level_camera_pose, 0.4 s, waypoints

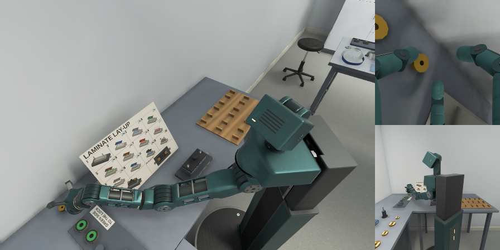R -511 877 441, -55 55 63, 47 -42 78, 55, tips 0 -35 153, 31 18 153, -31 18 152. Base. Camera 934, -1 72 69, 100 1 0
R372719360445555563547458578055t500500500i500500500m500500500 B500500500

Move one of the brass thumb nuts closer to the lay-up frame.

R369729364445555563547458578055
